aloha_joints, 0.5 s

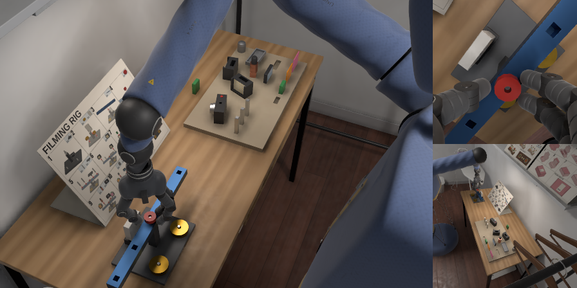R joints 112 0 -116 110 -59 12 -35, 588 172 146, 0 0 -100, -60 -80 0, 33, tips 0 -28 177, 15 27 178, -15 27 178. Torso joints 713. Base. Camera 21 590 1156, 43 -52 -73, -77 -64 0
[1.948, 0.007, -2.019, 1.921, -1.036, 0.208, -0.611, 0.22, 0.000, -0.028, 0.177, 0.015, 0.027, 0.178, -0.015, 0.027, 0.178, 0.713, 0.000, 0.000, 0.000]

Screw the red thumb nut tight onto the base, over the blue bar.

[2.033, -0.036, -2.111, 1.938, -0.904, 0.246, -1.561, 0.22, 0.000, -0.028, 0.177, 0.015, 0.027, 0.178, -0.015, 0.028, 0.178, 0.712, 0.000, 0.000, 0.000]
